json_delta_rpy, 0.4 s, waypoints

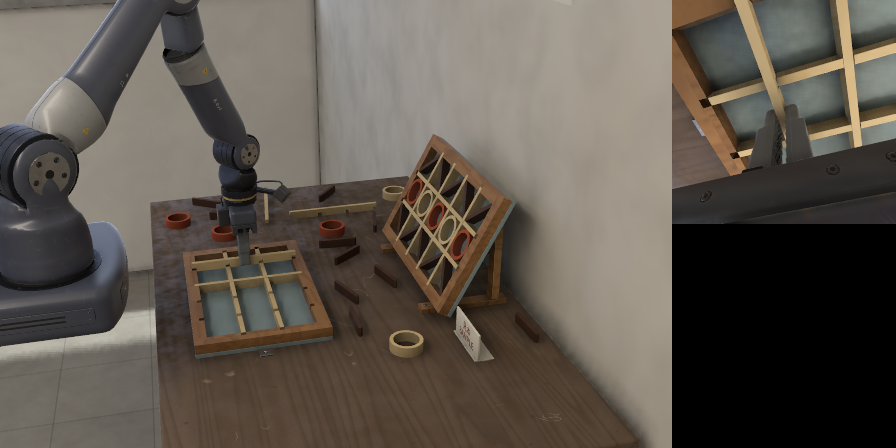R 393 219 40, 0 0 -100, 0 -100 0, 7. Base. Camera 258 -1248 755, 20 89 -41, 97 -22 -2

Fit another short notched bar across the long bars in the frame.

{"arm": {"position": {"x": -0.8, "y": 0.5, "z": -2.6}, "rotation": {"roll": 0.0, "pitch": -0.1, "yaw": 0.0}, "grip": 0.00}, "base": {"forward": -0.1, "left": 0.0, "turn_left": 0.0}}
